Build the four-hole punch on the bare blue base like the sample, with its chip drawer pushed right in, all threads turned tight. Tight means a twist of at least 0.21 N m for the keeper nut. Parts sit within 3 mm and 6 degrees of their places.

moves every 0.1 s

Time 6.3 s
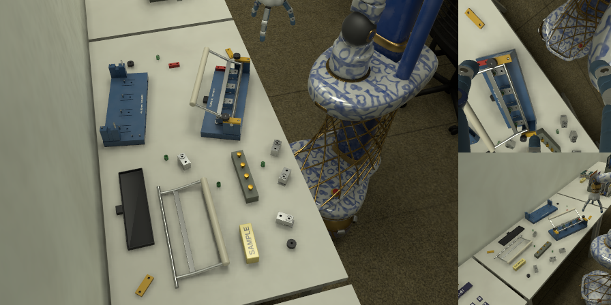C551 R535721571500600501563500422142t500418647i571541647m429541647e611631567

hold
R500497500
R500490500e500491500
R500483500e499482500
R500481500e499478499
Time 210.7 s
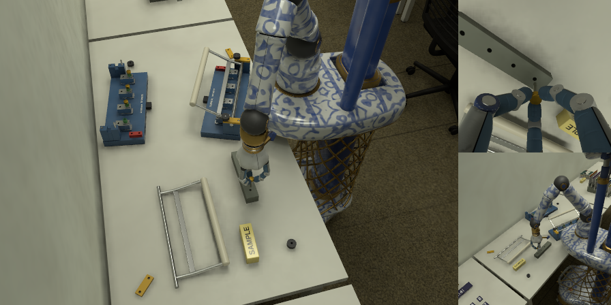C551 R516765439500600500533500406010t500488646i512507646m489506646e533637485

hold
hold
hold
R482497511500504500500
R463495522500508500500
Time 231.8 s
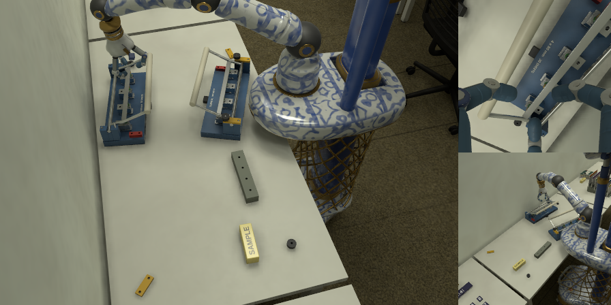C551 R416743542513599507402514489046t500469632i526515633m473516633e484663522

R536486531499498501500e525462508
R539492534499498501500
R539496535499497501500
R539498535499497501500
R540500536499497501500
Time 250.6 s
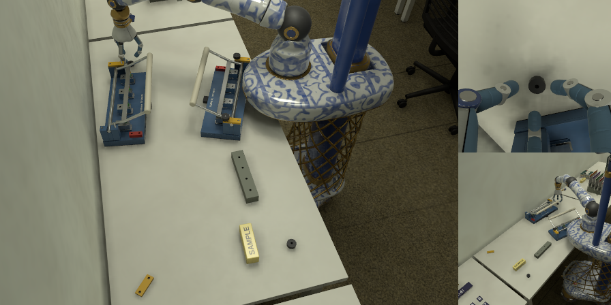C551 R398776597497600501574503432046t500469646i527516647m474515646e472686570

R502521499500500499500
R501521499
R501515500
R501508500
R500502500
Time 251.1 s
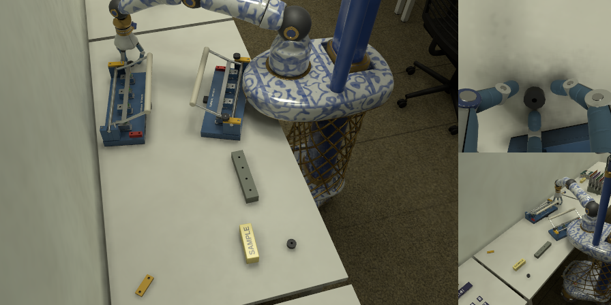C551 R399785597498600501574502432046t500469646i527516647m474515646e471691570

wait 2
Rt500504501i495497500m503498501
hold
Rt500505500i495497500m504498500
Rt500506500i495497500m505497500
Rt500506500i495497500m505497500
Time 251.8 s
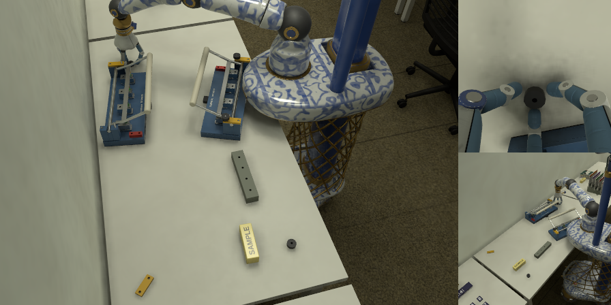C551 R399785597498600501574502432035t500475647i522513647m478513647e471691570

Rt500505500i495497500m505497500
Rt500506500i495497500m505497500
Rt500506500i495497500m505497500
Rt500501499i498499499m501499499
Rt500504497i493496496m507496496
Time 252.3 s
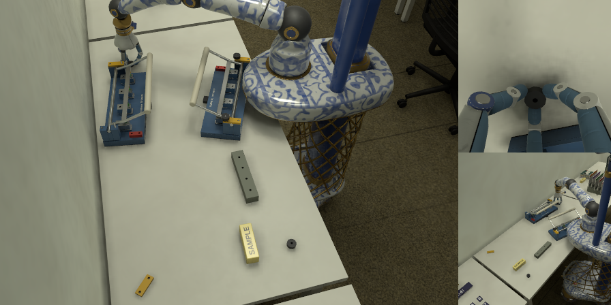C551 R399785597498600501574502432024t500481648i517510648m482510648e471691570

Rt500508495i488493493m512494493
Rt500512495i486491492m515492492
R500497500m514493493
R500492500t500510496i486492493
R500487500
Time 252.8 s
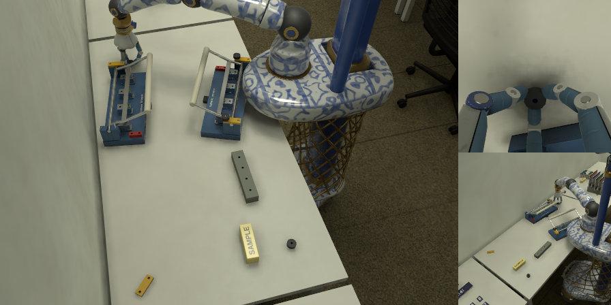C551 R399783597498600501574502432021t500482646i516509646m483509646e471690570

R501485500
R501488500
hold
R500499500
hold
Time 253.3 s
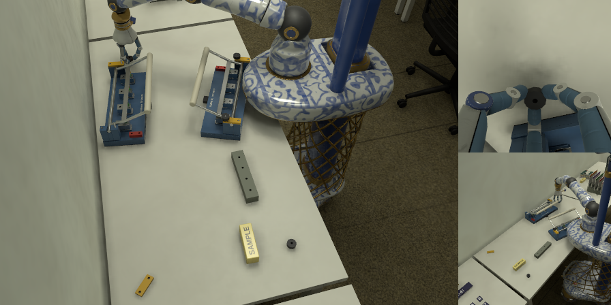C551 R399778597498600501574502432021t500482646i516509646m483509646e472687570

hold
R499480495499498500500
R499460490499496500500e504476490
R500453484500495500500e504472486
R498457479500493499500
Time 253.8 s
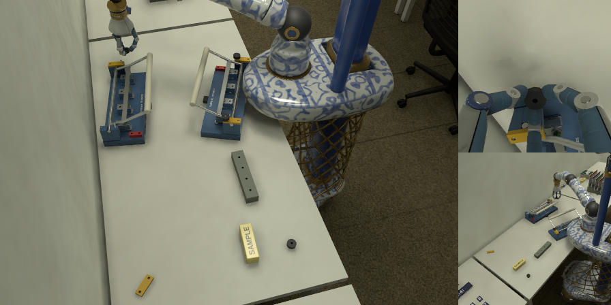C551 R399762592498600500578502437021t500482646i516509646m483509646e473678566

R498463475500491499500
R498470471500490499500
R498482471500491499500
R497493474500491499500
R498507481500493499500
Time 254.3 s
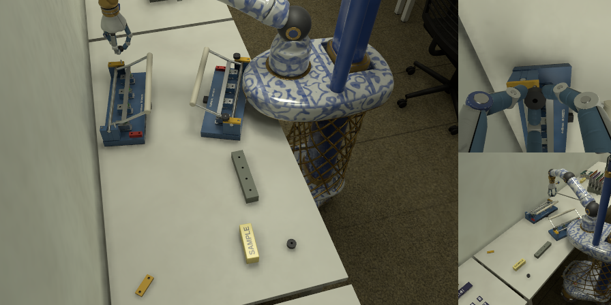C551 R397752577499600500588501452021t500482646i516509646m483509646e475671559

R499515488500496499500i486491492m514494494
R499512494
hold
hold
hold
R501502500
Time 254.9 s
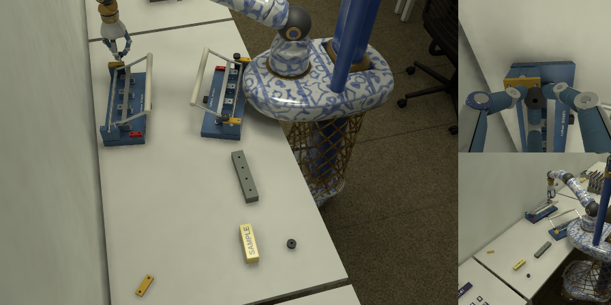C551 R397756575500600500589500454021t500482646i516509646m484509646e474673558

R501505499500500501500
R501506499
R501505500
R500505500
R500505500
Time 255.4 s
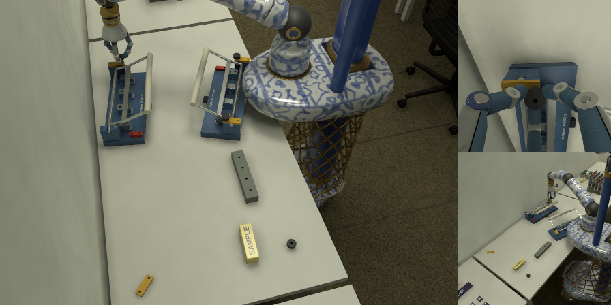C551 R397759575499600500589501454021t500482646i517509646m484509646e474673558

hold
R501501500
hold
hold
R500502500
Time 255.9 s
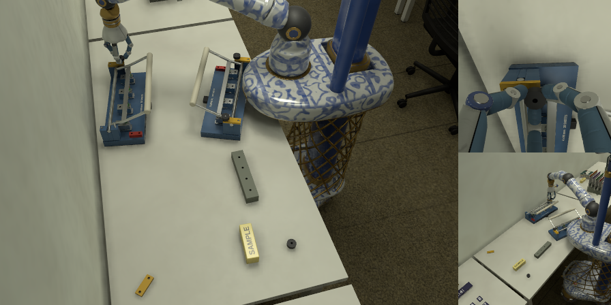C551 R397760575499600500589501454021t500482646i516509646m484509646e474673558

R500505500
R500505500
R500504501500503500500
R500502501500523500500
R501501500500544500500
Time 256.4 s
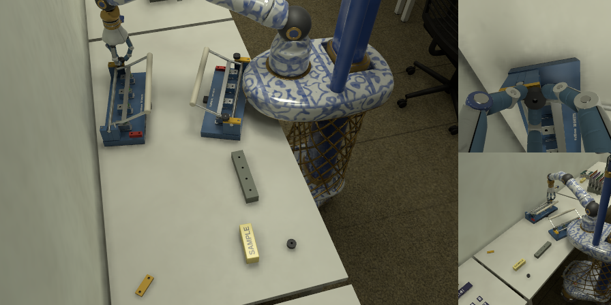C551 R397762575499600501575501434021t500482646i516509646m484510646e473674557

R501501500499553500500i485493493m513494494
R501501500499554500500
R501501500499555499500
R500501500499555499500e498506489
R500501500499554500500
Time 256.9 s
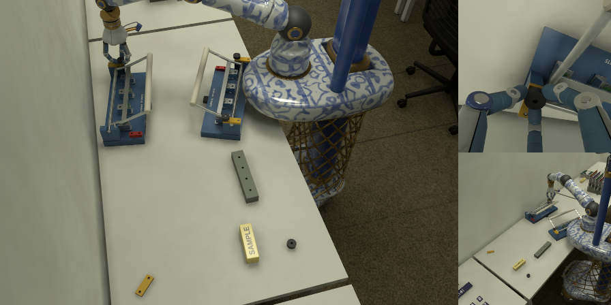C551 R397762575499600500481500402021t500482646i516509646m484510646e473675553

R500501500499554500500
R500501500499554500500
R500501500499553500500
R500501500499554499500
R500501500499555499500
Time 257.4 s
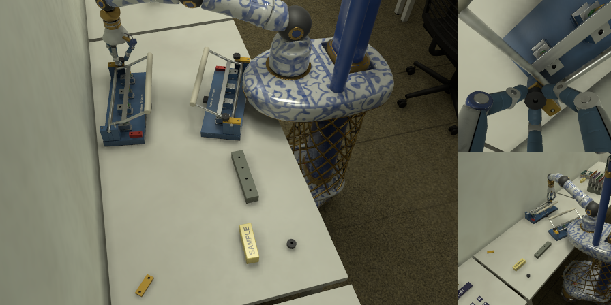C551 R397762575499600500410499457021t500482646i517509647m484510646e472677549

R500501500500554500500e498505490
R499501500500550500500
R499501500499532500500
hold
hold
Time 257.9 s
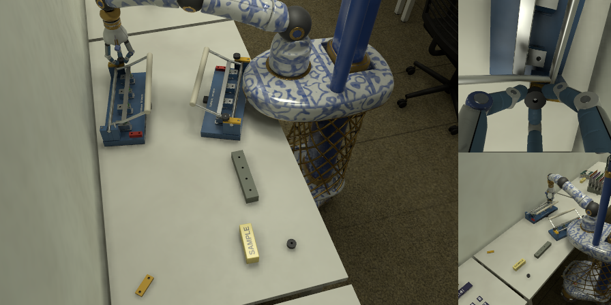C551 R397762575499600500403499525021t500482646i517509647m484510646e471679546

hold
R500501500500523500500
R500501500500546500500
R500501500499553500500
R500501501499554500500i484493492m512493494
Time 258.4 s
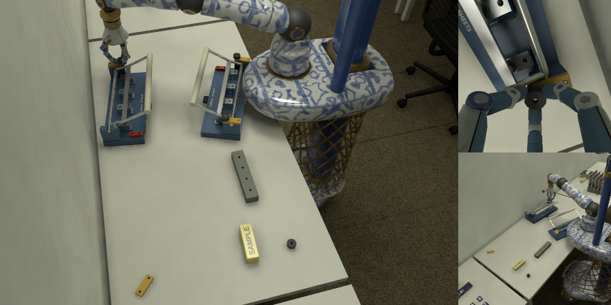C551 R397762575499600500438499579021t500482646i517509647m484510646e471679544

R499501501499555500500e498508492
R499501501500554500500
R500501501500554500500
R500501501499554500500
R500501501499554500500
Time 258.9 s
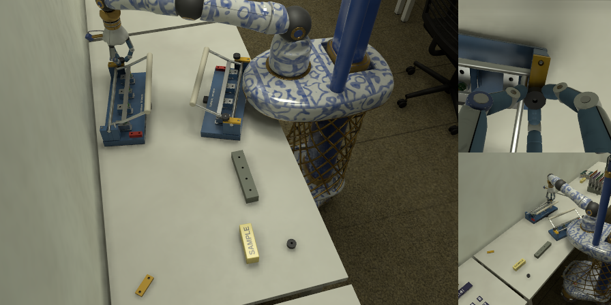C551 R397762574499600500527500596021t500481646i516509646m484509646e470682541

R500501501499555500500
R500501501499555500500
R500501501499555499500e499509495
R500501501499555499500
R500501501500550500500
